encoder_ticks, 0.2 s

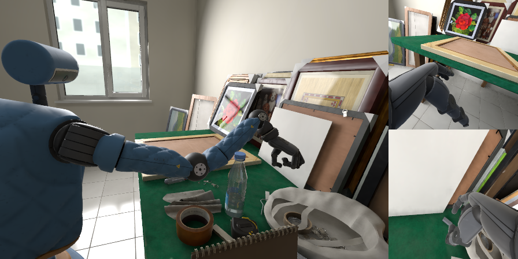R joints 76 44 8 58 -17 -96 50, 583 -752 83, 6 -9 -99, -6 -99 9, 15, tips 17 24 107, 26 68 109, 6 44 75, -13 41 66. L joints 17 18 -25 144 27 -76 56, 433 23 -20, -4 -74 -67, -100 8 -2, 96, tips 17 13 122, 29 -106 123, 6 -107 125, -18 -107 121. Torso joints 141. Camera -163 -719 403, 87 42 -26, 45 -89 4
2910,2548,2138,2707,1853,959,2611,15,17,24,107,26,68,109,6,44,75,-13,41,66,2241,2247,1758,3690,2361,1188,2684,96,17,13,122,29,-106,123,6,-107,125,-18,-107,121,141

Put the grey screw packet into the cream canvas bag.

2944,2561,2133,2599,1843,1007,2627,15,17,24,107,25,68,109,6,44,74,-13,41,67,2241,2247,1759,3690,2361,1188,2684,96,17,13,122,29,-106,124,6,-107,125,-18,-107,121,141
